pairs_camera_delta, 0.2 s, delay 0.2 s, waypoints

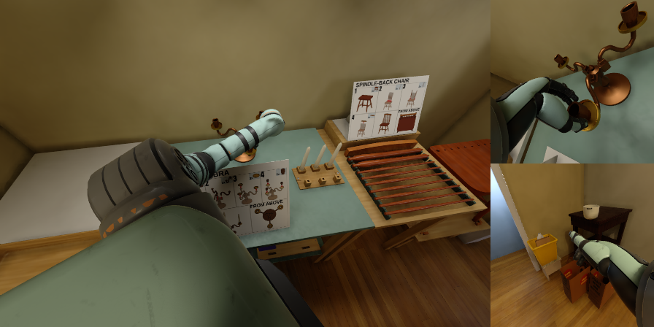R 648 656 35, 57 5 82, 65 58 -49, 0, tips 54 81 67, 19 68 88, 4 70 94. L 24 -84 830, 1 62 78, 78 49 -40, 35, tips 13 -16 105, 20 -62 105, 6 -63 105. Base. Head 54 50. Camera 786, -1 -64 -77

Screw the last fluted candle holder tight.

R: position x=-1 y=+0 z=-1 rotation rx=+0.0 ry=+0.2 rz=+0.2 thumb thumb_x=+0 thumb_y=+0 thumb_z=+0 index index_x=+0 index_y=-1 index_z=+0 middle middle_x=+0 middle_y=+0 middle_z=+0 | L: position x=-1 y=+0 z=-1 rotation rx=-0.1 ry=-0.2 rz=+0.4 grip=-1 thumb thumb_x=+0 thumb_y=-1 thumb_z=+0 index index_x=+0 index_y=+0 index_z=+0 middle middle_x=+0 middle_y=+0 middle_z=+1 | base forward=+0 left=+0 turn_left=+0.0 | head pan=-0.1 tilt=+0.0
